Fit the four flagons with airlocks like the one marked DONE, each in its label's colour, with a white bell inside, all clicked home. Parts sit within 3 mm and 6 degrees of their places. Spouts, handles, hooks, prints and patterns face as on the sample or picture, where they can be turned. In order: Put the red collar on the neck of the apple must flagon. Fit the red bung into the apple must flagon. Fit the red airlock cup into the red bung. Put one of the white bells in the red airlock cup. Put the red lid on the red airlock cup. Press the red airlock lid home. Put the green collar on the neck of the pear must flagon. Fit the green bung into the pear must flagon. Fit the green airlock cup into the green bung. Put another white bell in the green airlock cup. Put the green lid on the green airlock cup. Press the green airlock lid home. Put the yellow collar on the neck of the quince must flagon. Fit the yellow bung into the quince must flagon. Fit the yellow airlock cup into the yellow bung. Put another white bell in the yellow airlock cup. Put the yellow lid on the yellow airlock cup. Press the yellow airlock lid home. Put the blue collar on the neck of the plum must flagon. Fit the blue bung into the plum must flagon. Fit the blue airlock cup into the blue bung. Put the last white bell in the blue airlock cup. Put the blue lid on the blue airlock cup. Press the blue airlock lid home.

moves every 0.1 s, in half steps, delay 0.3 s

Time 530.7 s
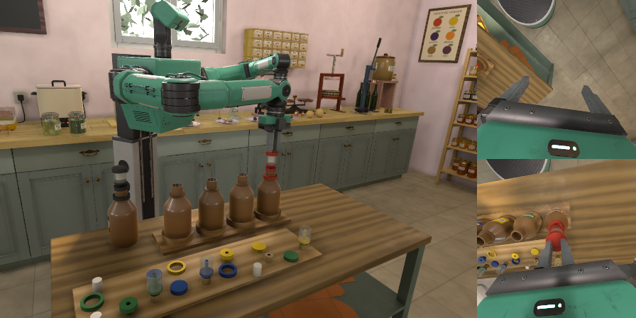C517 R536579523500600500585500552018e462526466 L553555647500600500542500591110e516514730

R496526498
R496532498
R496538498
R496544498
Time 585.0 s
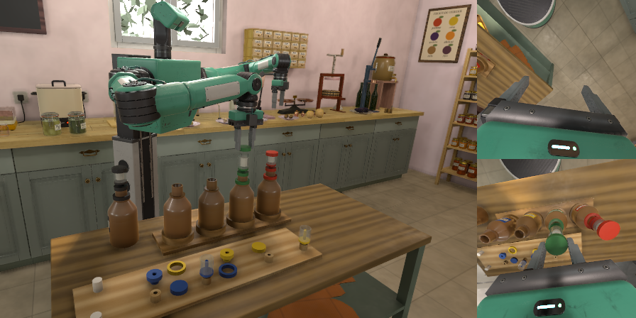C517 R510574508500600500586500552044e438530451 L553555647500600500542500591110e517515730

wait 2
R498512499
R498524499
R496526500
R496520500
R498516499
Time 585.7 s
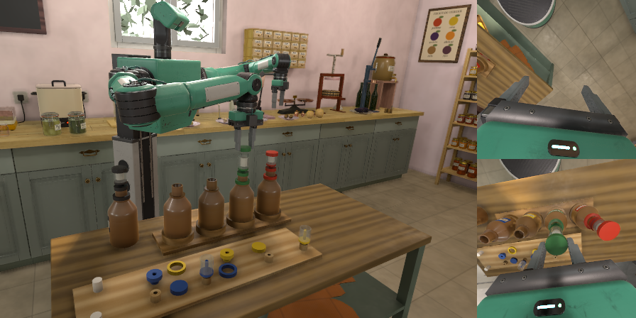C517 R510576508500600500586500552044e438532451 L553555647500600500542500591110e517515730

R498516499
R497512501
R498508499
R498504499
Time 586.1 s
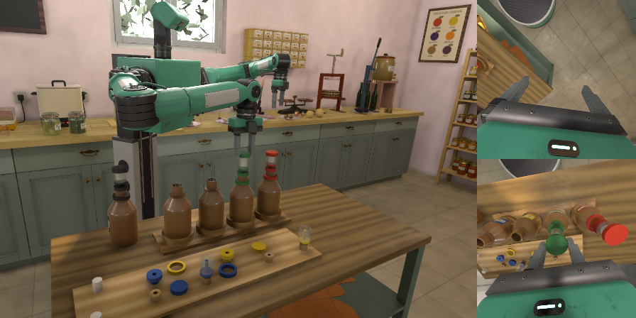C517 R510580508500600500586500552044e437533451 L553555647500600500542500591110e517515730

hold
hold
R498502499500500500513
hold
hold
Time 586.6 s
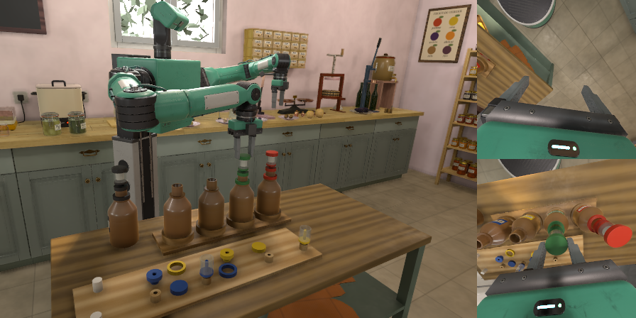C517 R510582508500600500586500552044e437534451 L553555647500600500542500591110e517515730

hold
R496496500
R497482501
R498468499
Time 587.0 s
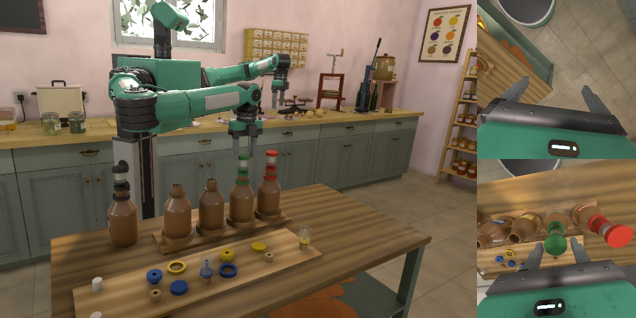C517 R510582508500600500586500552057e437534451 L553555646500600500542500591110e517515730

R498472499
R498486499
hold
hold
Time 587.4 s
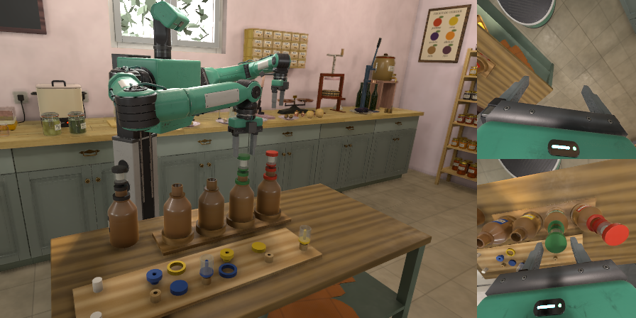C517 R510578508500600500586500552057e438532451 L553555647500600500542500591110e517515730

R497498501500500500461
hold
hold
hold
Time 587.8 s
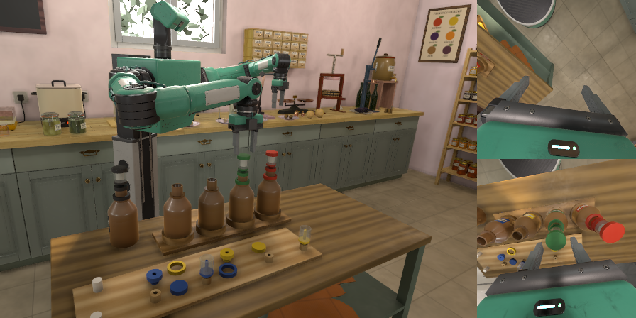C517 R510577508500600500586500552057e438532451 L553555647500600500542500591110e517515730

R496500498
R496506498
R496512498
R498512499
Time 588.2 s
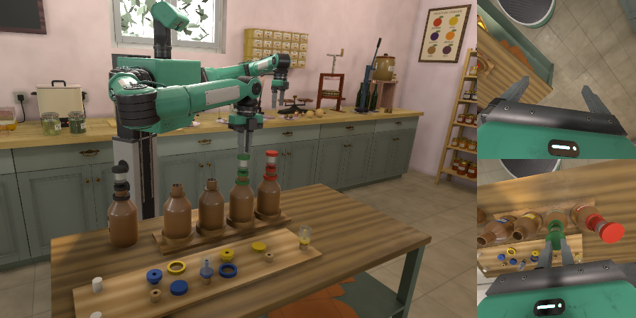C517 R510577508500600500586500552018e438532451 L553555647500600500542500591110e517515730

R498510499
R497510501
R497518501
R497526501
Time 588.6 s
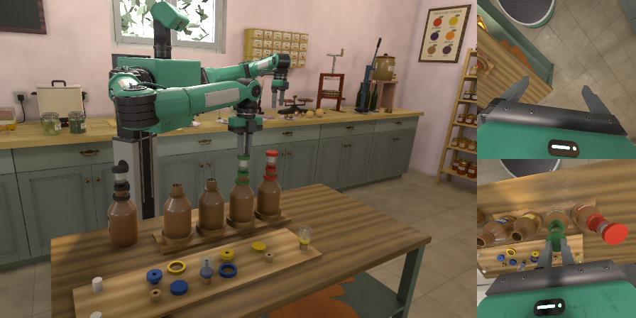C517 R510579508500600500586500552018e438533451 L553555647500600500542500591110e517515730

R498534499
R497542501
R497548501
R498552499
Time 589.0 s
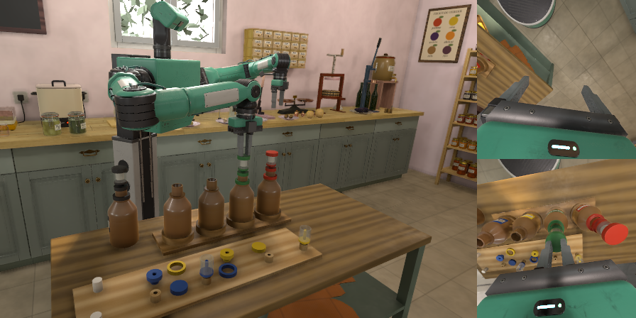C517 R510580508501600499586500552018e438533451 L553555647500600500542500591110e517515730

hold
hold
R496542500
R496532500502500501500
